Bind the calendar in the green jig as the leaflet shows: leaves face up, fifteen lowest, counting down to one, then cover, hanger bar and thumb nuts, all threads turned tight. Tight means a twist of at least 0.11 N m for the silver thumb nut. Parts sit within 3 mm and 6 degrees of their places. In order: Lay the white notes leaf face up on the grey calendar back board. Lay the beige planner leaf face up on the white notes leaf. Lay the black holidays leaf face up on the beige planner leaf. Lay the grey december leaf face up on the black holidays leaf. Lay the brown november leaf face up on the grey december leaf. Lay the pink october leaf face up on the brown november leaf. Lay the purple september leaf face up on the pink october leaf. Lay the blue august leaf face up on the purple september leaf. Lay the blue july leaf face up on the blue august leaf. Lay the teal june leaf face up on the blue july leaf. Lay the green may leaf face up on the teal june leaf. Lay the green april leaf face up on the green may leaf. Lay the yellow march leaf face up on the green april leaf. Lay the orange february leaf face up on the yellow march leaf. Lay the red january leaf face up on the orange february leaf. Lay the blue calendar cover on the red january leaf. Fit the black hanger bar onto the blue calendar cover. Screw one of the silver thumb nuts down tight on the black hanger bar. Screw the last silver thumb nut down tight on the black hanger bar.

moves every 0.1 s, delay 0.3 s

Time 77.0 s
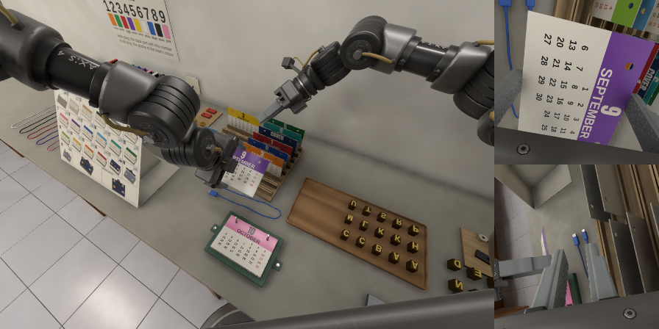C550 R511592366430571496546550573020e607540325 L492610333527586544545449573104e425514312 E494550

R509513503516501490500 L502511442483499511500
R508515504516501490500 L502512442483499510500
R507520503516501490500 L500515443483499510500
R505524502514501491500 L500519452485499508500e528513503
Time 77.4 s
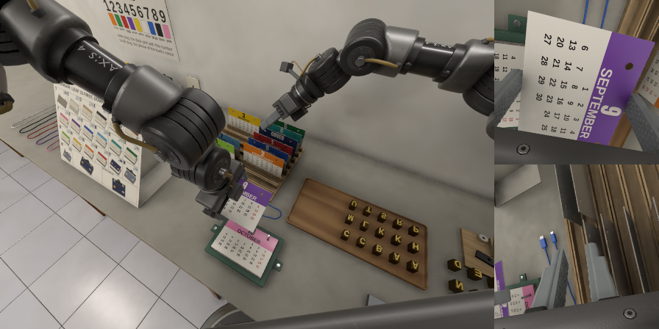C550 R515598367440579513552526582020e608537324 L492615311514596523549473583104e439510311 E494550

R504526501509500494500 L500522467489500506500
R502522501504500497500 L501520484
R501517501 L500515494498500501500
R499509500 L500508499
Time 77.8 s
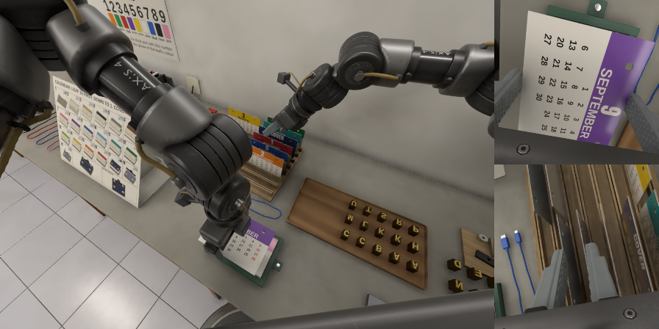C550 R517606368451582530555502584020e608539324 L493621291502600503549496587104e450514312 E494550

hold
hold
hold
hold
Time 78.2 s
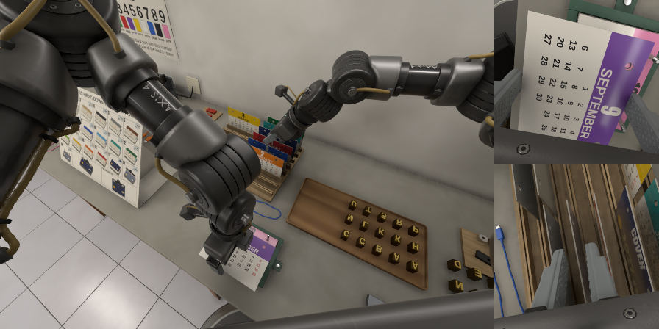C550 R517612368452582531554500584020e607542324 L493627288500600500550500587104e452518313 E494550

R500508500501500500500 L504502509
R500517500 L508504518
R500526499501501499500 L510506523
R500527501 L509506521500500499500
